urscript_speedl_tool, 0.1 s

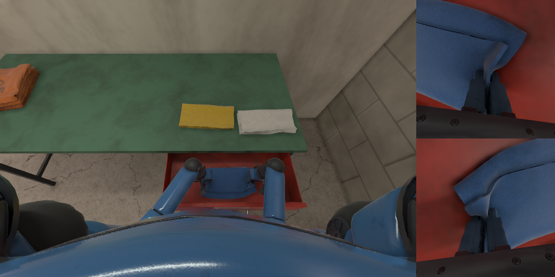R 224 891 250, -26 97 0, -97 -26 0, 12. L -6 889 249, 26 97 0, -97 26 -1, 11. Base. Head 0 60. Camera 1585, 0 87 50, 100 0 0

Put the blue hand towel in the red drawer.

speedl(in_tool([-0.002, -0.030, -0.007, 0.00, 0.00, 0.00]), a=5) # right
rq_move(183) # right
speedl(in_tool([0.000, 0.028, -0.010, 0.00, 0.00, 0.00]), a=5) # left
rq_move(181) # left
set_base([0.000, 0.000, 0.00])
set_head([0.00, 0.00])
